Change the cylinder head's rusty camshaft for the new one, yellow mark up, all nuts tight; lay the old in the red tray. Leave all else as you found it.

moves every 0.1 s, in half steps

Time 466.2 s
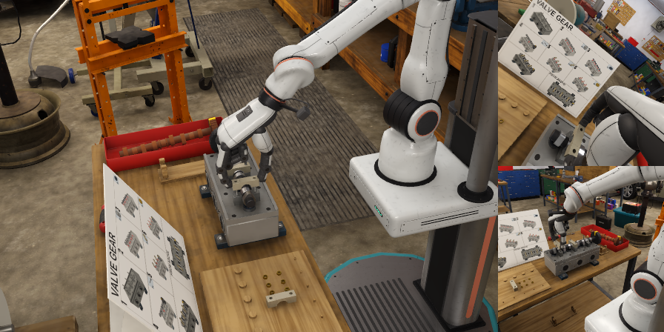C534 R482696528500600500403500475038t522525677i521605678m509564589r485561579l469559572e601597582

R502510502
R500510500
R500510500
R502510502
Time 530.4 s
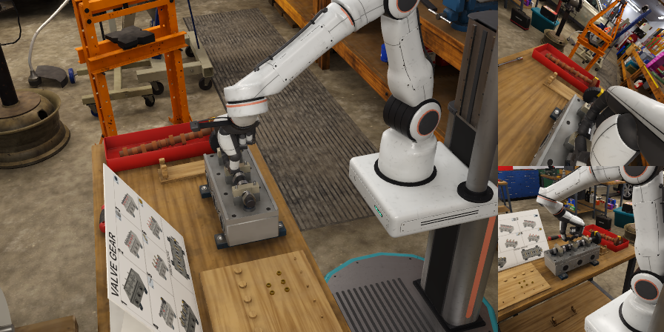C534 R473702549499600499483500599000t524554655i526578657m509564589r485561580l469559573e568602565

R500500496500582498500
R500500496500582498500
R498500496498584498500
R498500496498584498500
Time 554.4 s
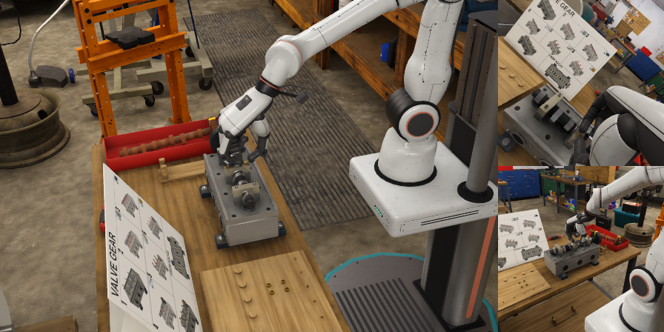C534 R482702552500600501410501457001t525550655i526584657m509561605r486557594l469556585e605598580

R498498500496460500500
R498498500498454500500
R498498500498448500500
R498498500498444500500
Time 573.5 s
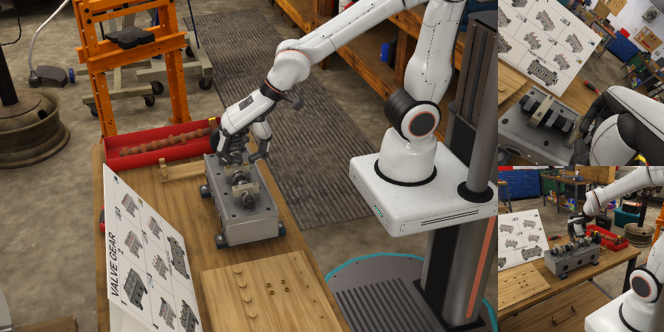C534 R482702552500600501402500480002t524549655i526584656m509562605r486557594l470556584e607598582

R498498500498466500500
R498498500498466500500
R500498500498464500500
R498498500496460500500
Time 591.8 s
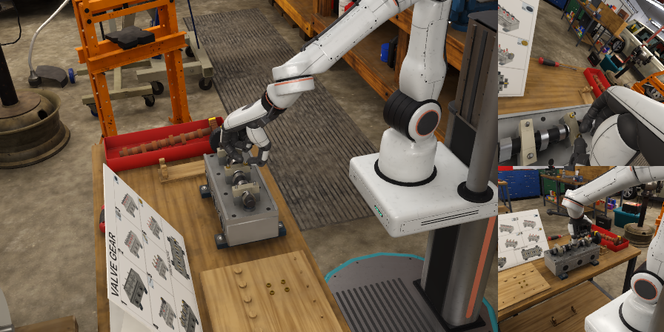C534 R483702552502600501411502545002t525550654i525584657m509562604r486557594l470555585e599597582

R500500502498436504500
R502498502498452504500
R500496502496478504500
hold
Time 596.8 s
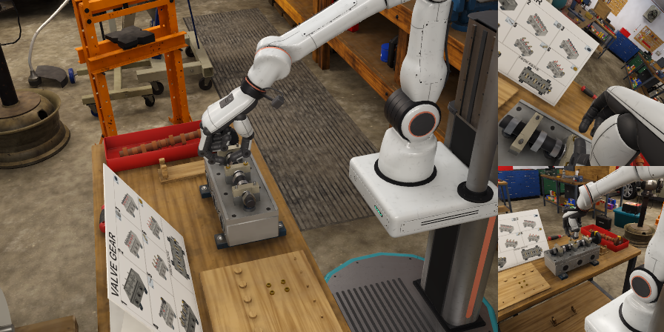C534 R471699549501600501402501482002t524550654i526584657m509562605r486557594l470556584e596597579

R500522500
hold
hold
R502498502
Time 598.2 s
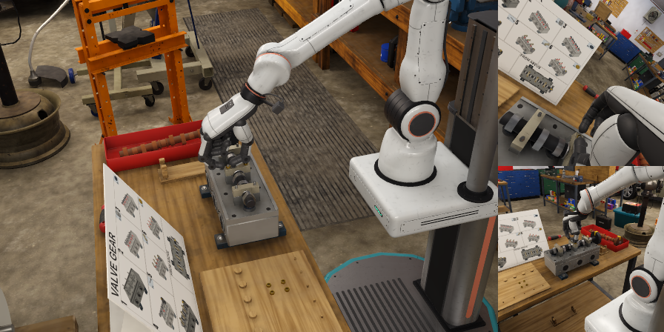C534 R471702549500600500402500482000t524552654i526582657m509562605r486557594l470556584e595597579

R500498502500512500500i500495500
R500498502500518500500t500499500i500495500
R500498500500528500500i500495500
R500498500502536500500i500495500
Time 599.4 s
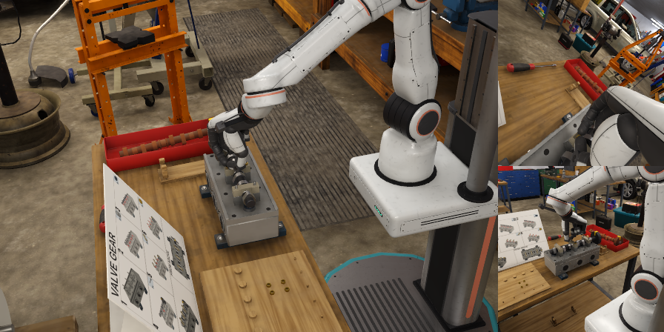C534 R472702549499600499446501584000t523553655i526578657m509562599r486558587l469557579e580598572

R502502496502582498500m500501498l501500498
R502502496500582498500t502508496i501491495m500501498r500501498
R502504494500582496500
R500504496500582496500t503510495i501489494m500500498r500501498l500500499
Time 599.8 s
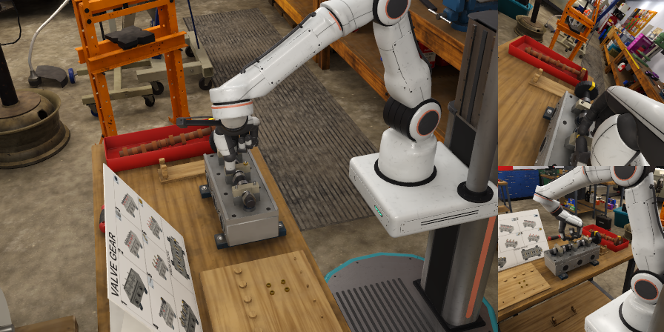C534 R472702548499600499505501600000t522553655i526578657m509563596r486559586l470557578e564603563

R500502496500582496500
R500502496500582498500t504511495i502488494m500500498r500501498l500501498
R498502496498582498500
R498502496498582498500i502487493m500500498r500501498
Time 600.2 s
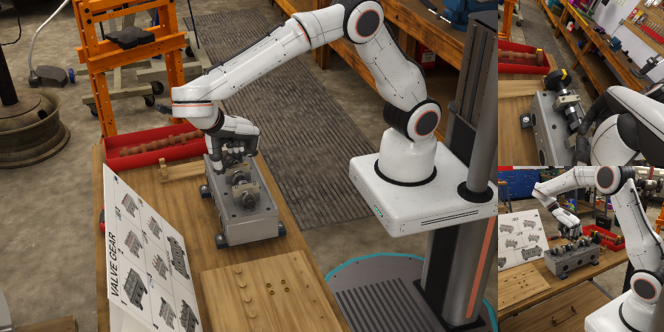C534 R472702548499600500563501578000t522554655i526579658m509563594r486559584l469558576e549611559

R498502498498582498500t504511494i503486492l501500499
R498502498498582498500
R496502500498574498500t505513493i503485491m500501498r500500499l501500499
R498502502498544500500
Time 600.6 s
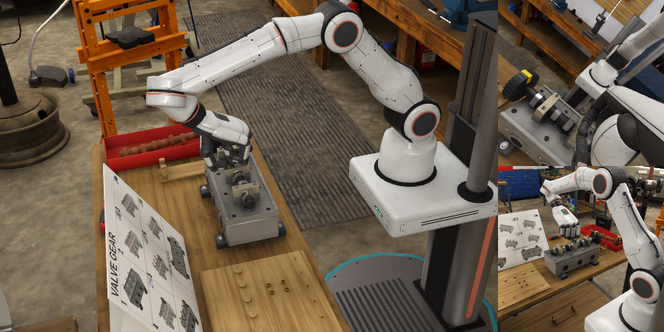C534 R472702547500600500595500532000t522554655i526579658m509563592r486560582l469558575e539617561

R498502502498514500500t505514493i503484491r500501498l500501499
hold
Rt505515492m500500499l500501499
Rt504511495i502488494
Rt501503498i501496498
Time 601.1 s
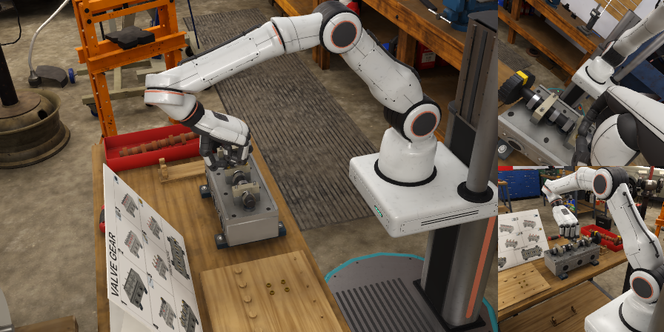C534 R472702547500600500595500530000t522554655i526578658m509564591r486560581l469559574e538618562

Rt500499500i500501500m500500501r500500501l500499501
R500500502t500498500m500500501
R500496502t500497500i500502500
R500486502t500496500i499503500
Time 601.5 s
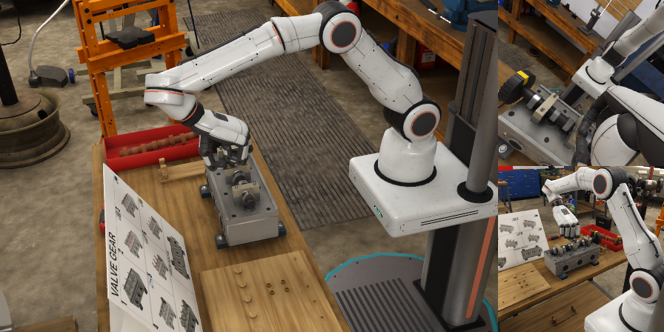C534 R472702547500600499595500530000t522553655i526580657m509564592r486560582l469558575e538618562

R502476498500496500500t500496500i499504500
R508462486500482500500t501498500i499504500m500498504r500499503l501500502
R514458468500462500500t502499500i500502499m500499507r499501505
R524474442500432500500t502500500m500501506r500498508l502497505
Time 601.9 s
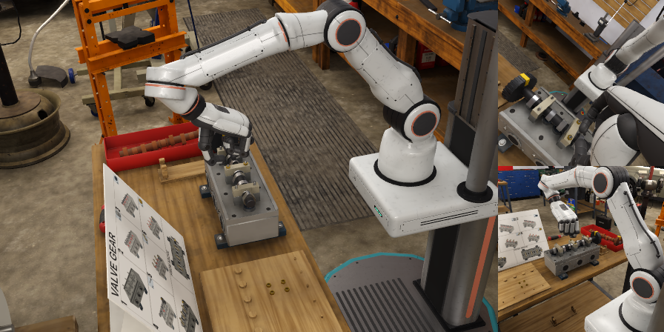C534 R473695544500600499590501543002t523549655i525584657m509562595r486560585l469558576e541616560

R532494422500408500500m500501506r500499505l501497505
R534502412502398500500m499501505r500499503l500499503
R532500414502398500500m499500503r500500503l500500502
R532498414500398500500m500500503l500500503
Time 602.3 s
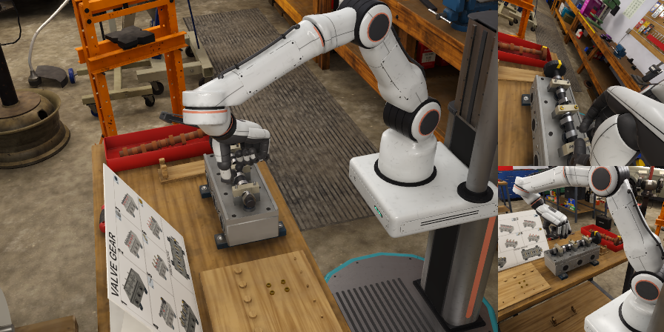C534 R479694526501600500538500593003t524549655i525585657m509563602r486559590l469556581e554611552

R532500414498396502500i500499500
R532500416498398502500m500500502r500499502l501500503
R532502418498398502500m500499502
R526514426498402502500r500499501
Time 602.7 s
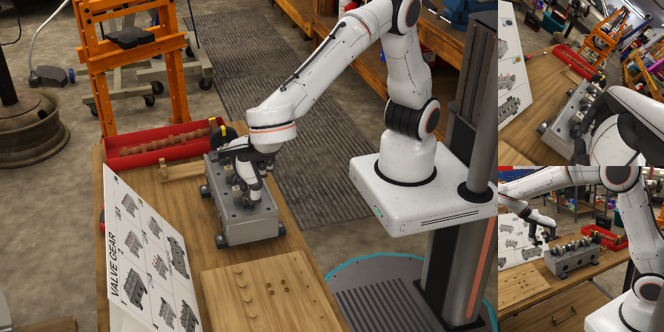C534 R486695507501600501460500592002t524549655i526584657m509563604r486558593l470555584e569604553

R522526436498408500500m500499502
R520540444496414500500
R518546452496418500500
R516548454496422502500
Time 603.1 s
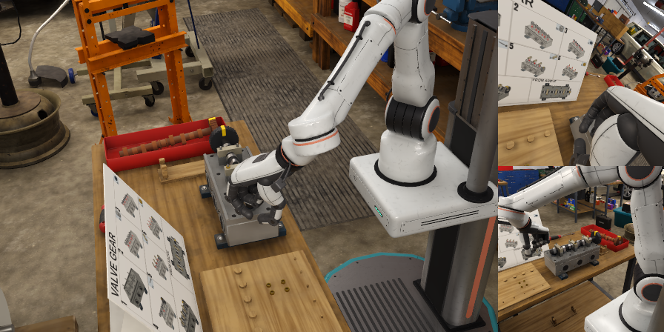C534 R490704494501600502412500547002t524549655i526584657m509561605r486558594l470555585e578601558

R516548454494422500500
R516548454494422500500
R514546456494422500500
R514550456494422500500
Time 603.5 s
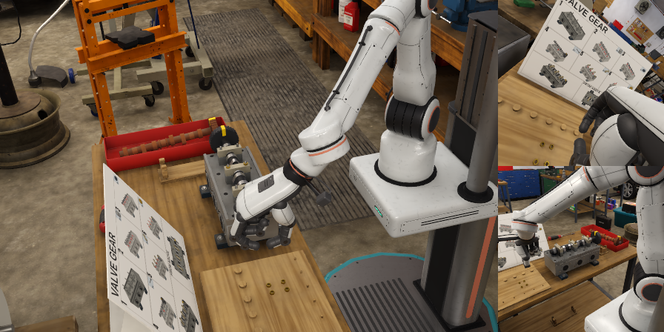C534 R493715483501600502401501489002t524549655i526584657m509561605r486558594l470555585e580599562

R512550458494426500500
R510554468494444500500
R506552482494468500500
R502530496496486500500
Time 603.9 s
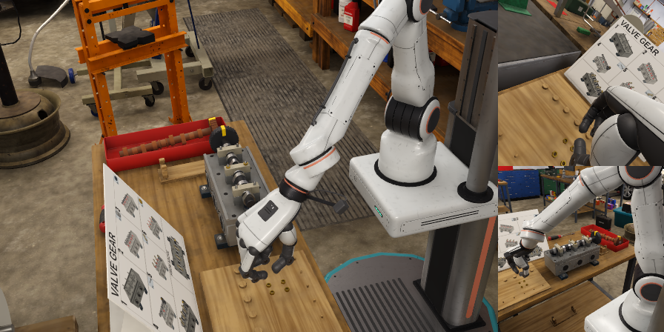C534 R495726475500600502414501449002t524549655i526584657m509561605r486558594l470555585e575601559

hold
R498498504496502500500
hold
hold
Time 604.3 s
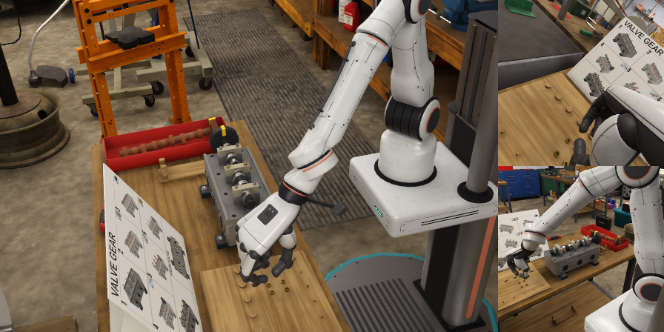C534 R495728475500600500415500447002t524549655i526584657m509561605r486558594l470555585e575601558

hold
hold
R500498504
hold
hold
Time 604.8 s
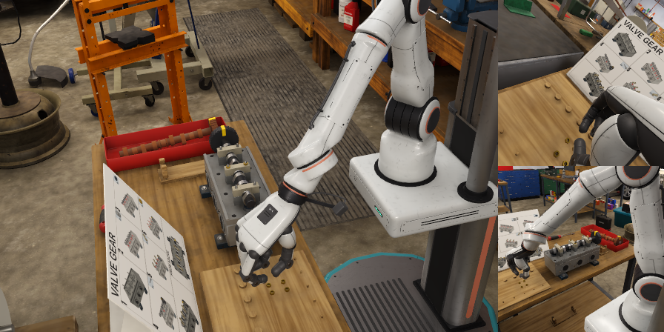C534 R495728475500600500415500448002t524549655i526584657m509561605r486558594l470555585e575601559

R502500502500498500500
R502508500500486500500
R504516496500476500500
R504518496500476498500
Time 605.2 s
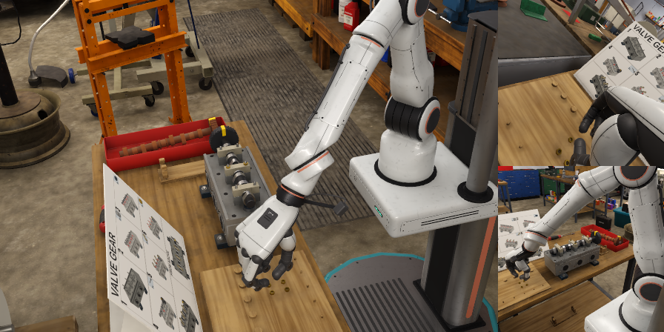C534 R495730475500600501422501438002t524549655i526584657m509561605r486558594l470555585e573602558

R502514496498480500500
R500510498498484500500
R502512500498486500500
R502516498498488500500
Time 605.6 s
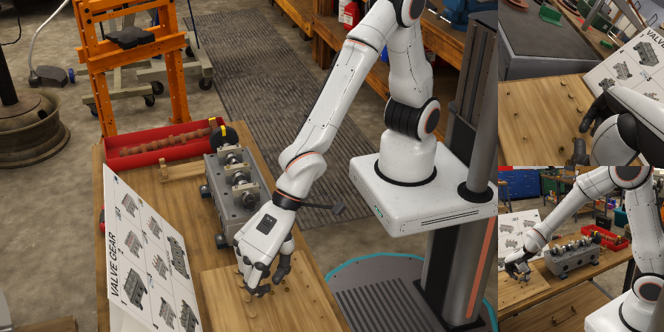C534 R495734474500600500430500429002t524549655i526584657m509561605r486558594l470555585e571602557

R502518500500492500500
R500518500
R502514502
R502508502
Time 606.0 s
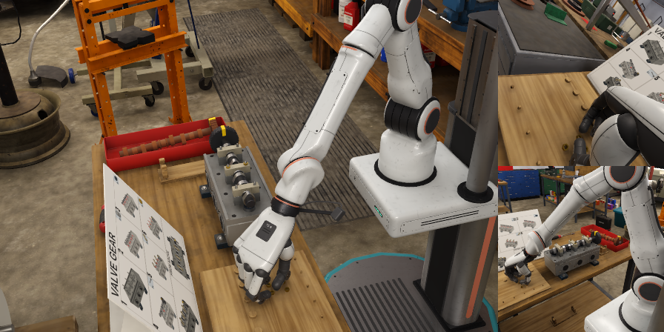C534 R495737473500600501432501427002t524549655i526584657m509561605r486558594l470555585e568604555

hold
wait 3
Rt500505500i500495500
hold
Ri500495500
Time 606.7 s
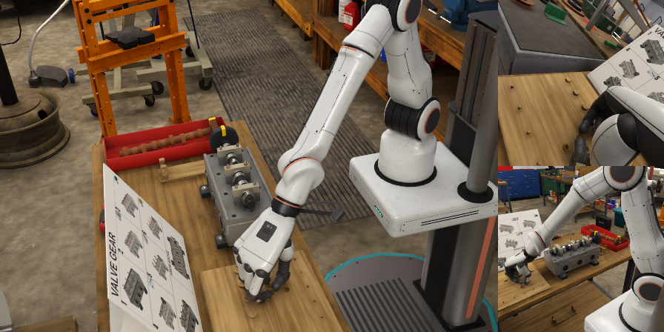C534 R495738473500600501432500427000t524551655i526582657m509561605r486558594l470555585e568604555

Rt501504500i501495500
Rt500499500i500498500
Rt500501499i500498499m500500499r500500499l500500499
Rm500500496r500500496l500501497
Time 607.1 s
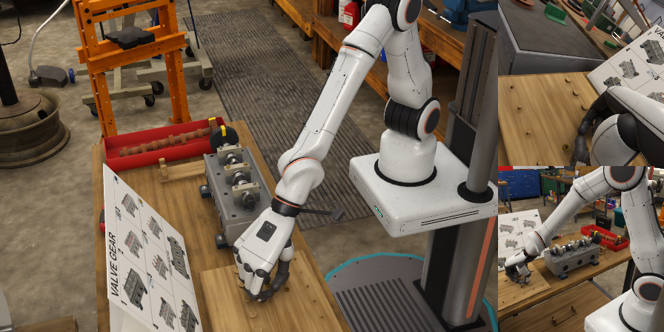C534 R495737473500600500432500427000t524553655i526578657m509561605r486558594l470555584e568604555

Rt501503499i501497499m500499495l501500496
R500494502m500500495r500500496l501501496
R500486502m500500496r500501496l500501497
R500474504498496500500i500498499m500501497
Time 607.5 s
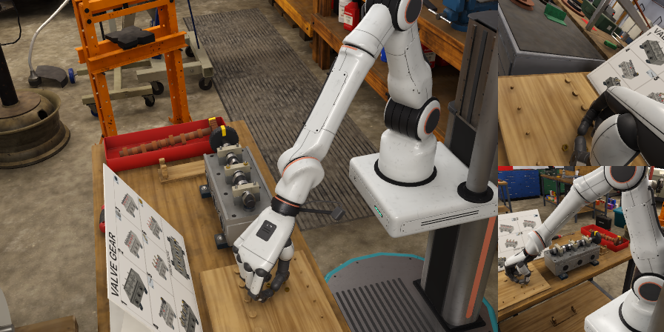C534 R495736473500600500432500427000t524553655i527578657m509561599r486558588l470557580e569604555

R498462510498492500500m500501498l500500498
R496456516500486500500
R494458520500480500500
R492460524500476498500
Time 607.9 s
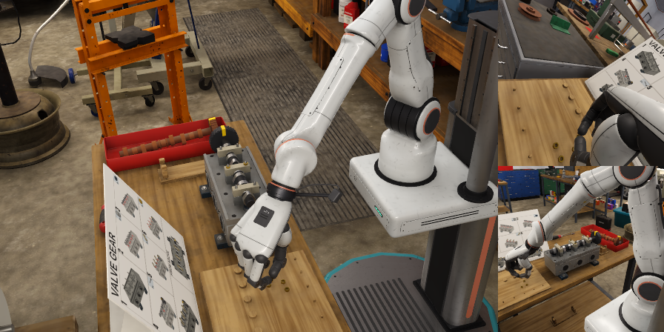C534 R495728476499600500439500420000t524553655i526578657m509562597r486558587l470557578e572601560

R488452532500468498500
R486446538500460498500
R484438542500456500500
R482432548500450498500
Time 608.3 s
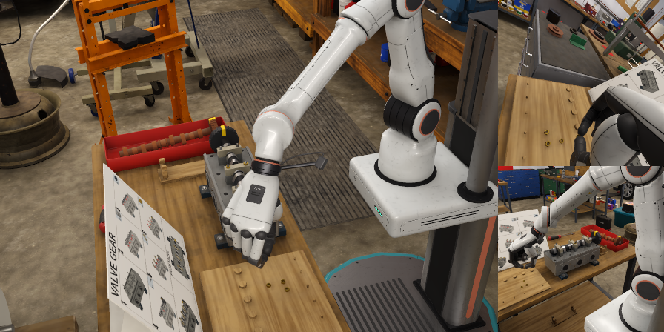C534 R492717483499600500464499407000t524553655i526578657m509562597r486558587l470557578e573600565

R482428552500446498500
R480430554500444496500
R480434556502444496500
R478440560504446496500
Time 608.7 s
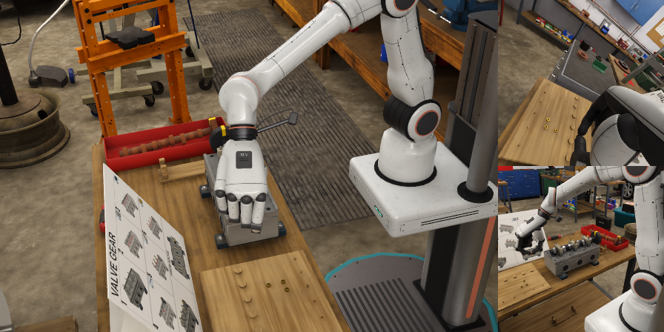C534 R488702494498600498505498400000t524553655i526578657m509562597r486558587l470557578e569601568

R476452570504444496500
R472470582504440496500
R468488590504440496500
R468498594504440496500
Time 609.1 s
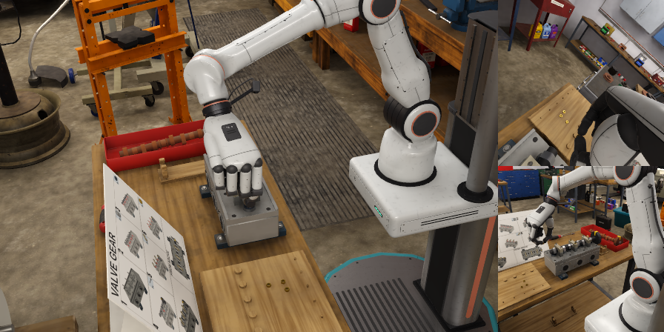C534 R482694510497600497548499412000t524553655i526578657m509562597r486558587l470557578e558605568

R472506584506446496500
R478512568506458496500
R486518544506474496500
R494522522506488496500
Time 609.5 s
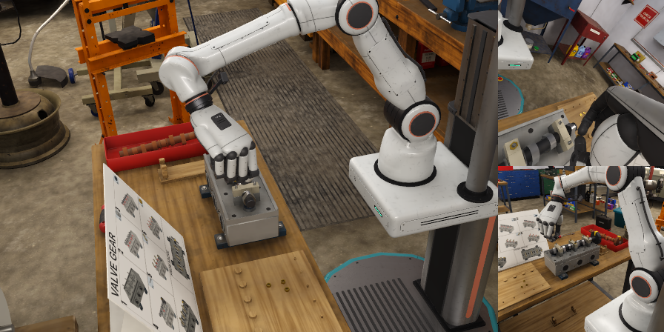C534 R477696524498600497573499432000t524553655i526578657m509562597r486558587l470557578e548610568

R500518510
R502508504
hold
R502498502502500500500
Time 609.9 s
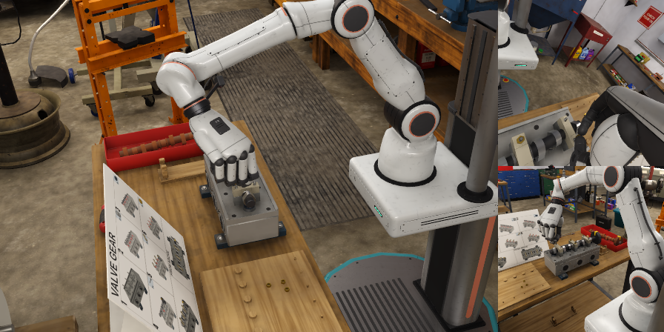C534 R477698525500600499574499433000t524553655i526578657m509562597r486558587l470557578e546611568

hold
R500500500t500504498i500497498m500500498r499501498l500501499
R500504500m500500497r499501497l500501498
R502504500t501505498i501496498m500500496r499501497l500501497
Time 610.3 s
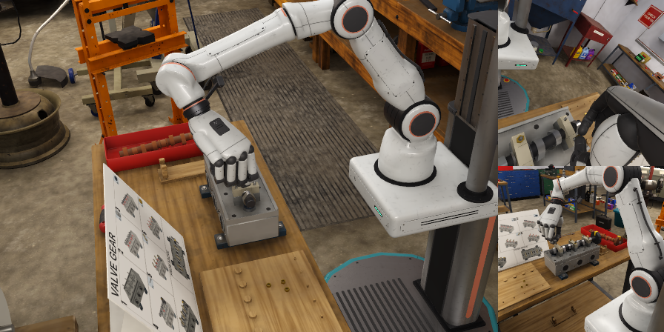C534 R476699525500600500574500433000t524554655i526578657m509562596r486559585l469557577e545611567

R502504500t501505498m500501497r500501497
R502504500m500501497l501501498
R502506502r500501498
R502506502
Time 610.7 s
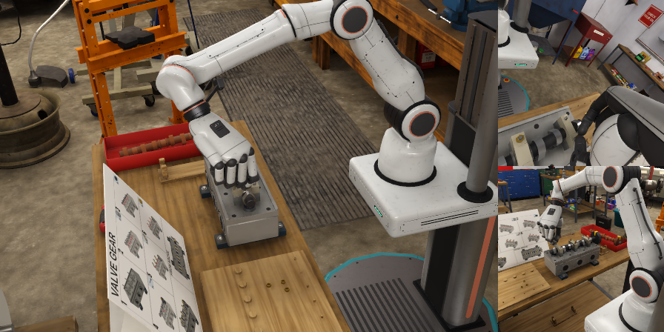C534 R476700525500600500574500433000t524554655i526578657m509563592r486560582l469559574e545612567

R500504502
R502502502
R502502502
hold
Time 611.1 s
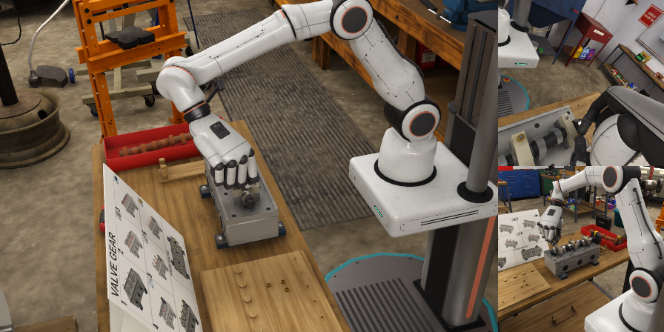C534 R476701525500600500574500433000t525554655i526578657m509563592r486560582l469559574e545612567

R502498502
hold
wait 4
R502498502500516500500t501507497i501494497
R500498504498538500500t501509496i501492496m500500499r500500499
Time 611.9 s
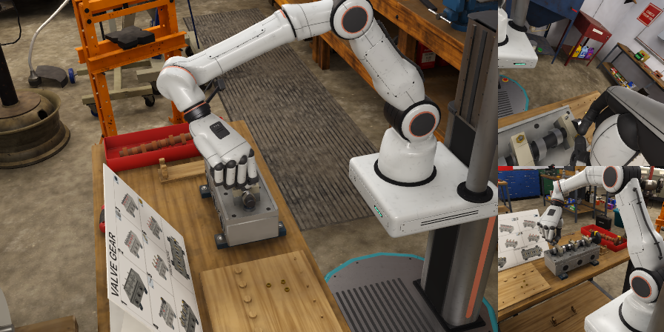C534 R476701525500600500571500430000t525554655i526578657m509563592r486560582l469559574e546611568

R500498504498562502500t501509495r500501498l500500499
R500498504500582502500i501491495m500501498
R502498504500592502500l500501499
R502498506498592502500
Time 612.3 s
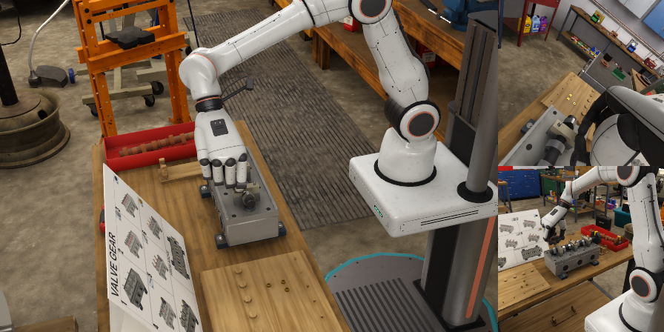C534 R476701525501600501522501402000t524554655i526578657m509564590r486561580l469559573e559604573

R504498504498590504500
R504498504500588504500
R504498502500580504500
R504498502500572504500
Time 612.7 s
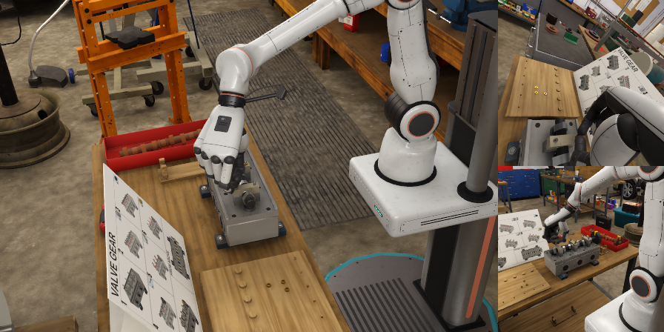C534 R476701526501600500458501409000t524554655i526578657m509564589r486561580l469560573e578598576

R504498500500562504500
R504498500500554504500
R504498500500548504500
R504498498500544502500
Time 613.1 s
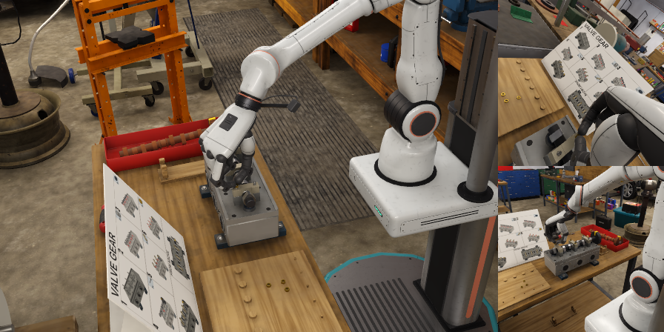C534 R476701527500600500424500435000t524554655i526578657m509564589r486561580l469560573e589597578

R504498498502540502500
R504498498502536502500
R504498498502534502500
R502498498500534500500
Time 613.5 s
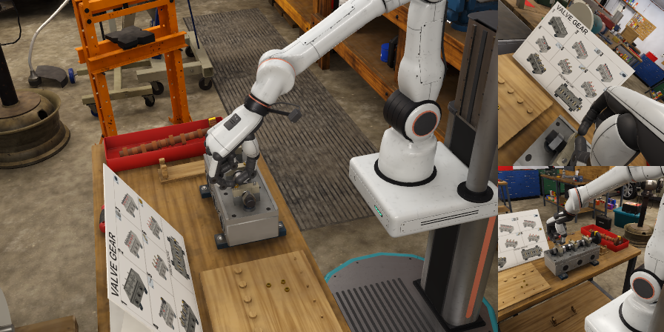C534 R476701527500600500409500459000t524554655i526578657m509564589r486561580l469560573e593597579

R502498498500534500500
R502498498502538500500
R502498498502540502500
R502498498502544502500
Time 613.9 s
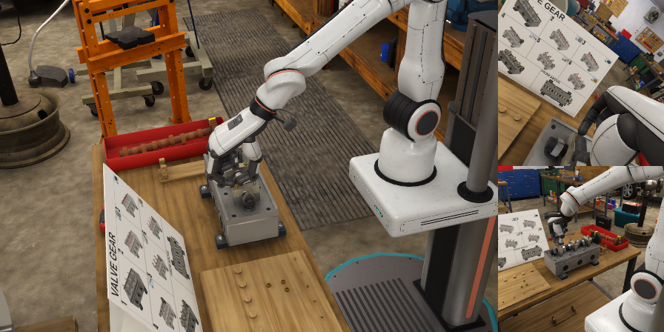C534 R477701527500600499401500487000t524554655i526578657m509564589r486561580l469560573e594597579

R502498498502548500500
R502498496502556500500
R504498496502570500500
R504500496502580500500
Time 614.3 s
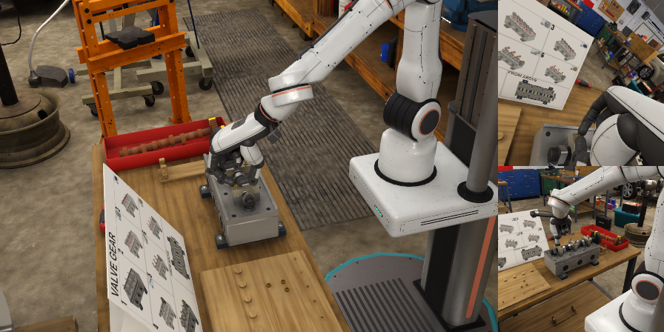C534 R477701527500600499405500530000t524554655i526578657m509564589r486561580l469560573e589597576

R504500494502582500500
R504500494502582498500
R502502494502586498500
R502502494502590498500
